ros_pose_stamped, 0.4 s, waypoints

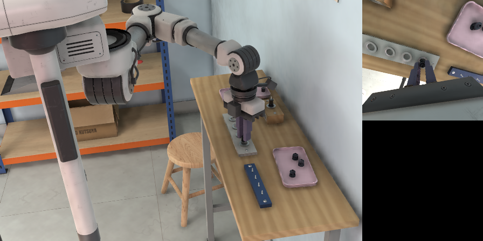R 582 -9 843, 0 0 -100, 33 -94 0, 14. Base. Camera 120 -1015 1579, 23 82 -52, 95 -31 -7
pose: {position: {x: 0.5823, y: -0.0088, z: 0.8434}, orientation: {x: 0.986, y: 0.167, z: 0.001, w: 0.002}}
gripper: {position: 0.0137}
base: {forward: 0.0000, left: 0.0000, turn_left: 0.000}

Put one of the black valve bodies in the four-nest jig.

pose: {position: {x: 0.5825, y: -0.0098, z: 0.8314}, orientation: {x: 0.986, y: 0.167, z: 0.002, w: 0.002}}
gripper: {position: 0.0098}
